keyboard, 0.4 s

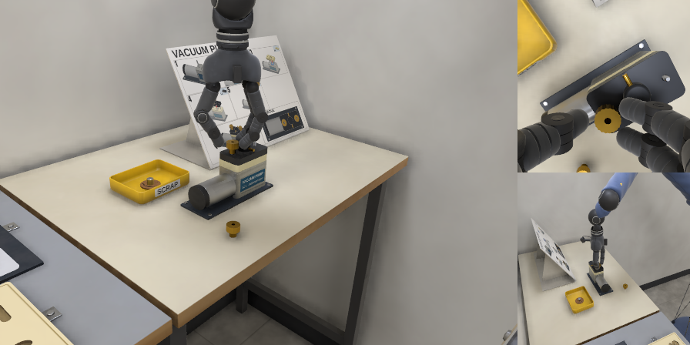R -41 311 834, 1 100 0, 96 -1 27, 27, tips 0 -26 176, 15 24 178, -15 24 178. Base. Camera 444, 2 42 91, 100 -5 0

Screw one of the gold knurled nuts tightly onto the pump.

> d2 f2 s1 q43 x1
